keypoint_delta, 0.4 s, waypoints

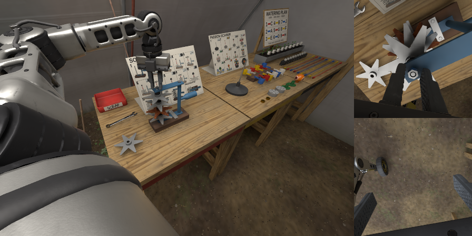R 489 208 -368, 0 100 0, 74 0 -68, 110. L -83 275 489, 0 100 0, 99 0 -16, 22. Base. Head 43 43. Camera 1299, 0 68 73, 100 0 0

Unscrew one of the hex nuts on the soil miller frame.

R500500500 L500500500478500469522500531 B500500500 E500500
